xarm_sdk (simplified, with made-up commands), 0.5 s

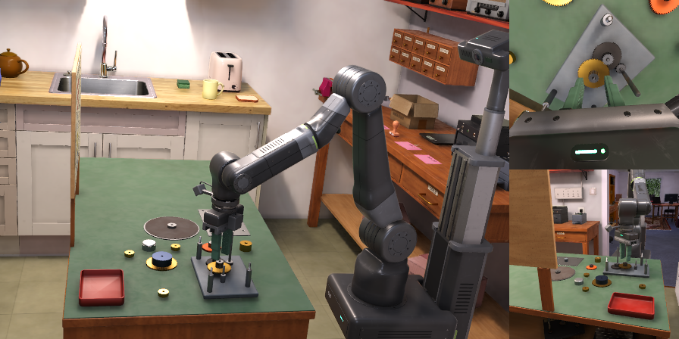R 517 48 72, 0 0 -100, -67 -74 0, 33. Base. Camera 733 1509 798, -18 -93 -32, -98 15 10
arm.set_servo_cartesian([516.8, 47.8, 72.1, 179.8, 0.2, -41.9])
arm.set_gripper_position(252)
base.move(0.0, 0.0, 0.0)

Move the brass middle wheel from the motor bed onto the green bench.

arm.set_servo_cartesian([516.9, 48.3, 46.8, 180.2, 0.1, -41.9])
base.move(-0.2, 0.0, 0.0)
